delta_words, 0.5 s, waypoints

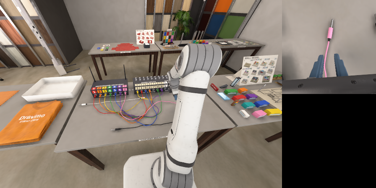R 291 558 563, 31 95 -2, -4 -1 -100, 24. Base. Camera 1491, 0 68 74, 100 0 0

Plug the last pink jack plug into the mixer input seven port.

R right 60 down 2 near 12 cw 14 tipright 2
